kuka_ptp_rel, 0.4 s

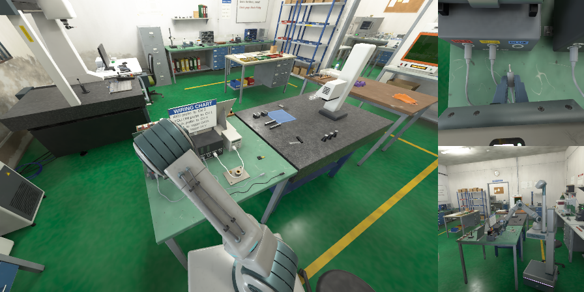R joints -49 43 -22 108 53 12 -38, 561 297 60, 38 16 -91, 40 -92 1, 11. Torso joints 581. Base. Head -10 42. Camera 5 137 749, 73 -13 -67, -17 -98 0

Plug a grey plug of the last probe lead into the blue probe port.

PTP_REL {A1 -2.31, A2 3.18, A3 -4.05, A4 -3.09, A5 -0.02, A6 2.36, A7 5.58}
GRIP(0.0)
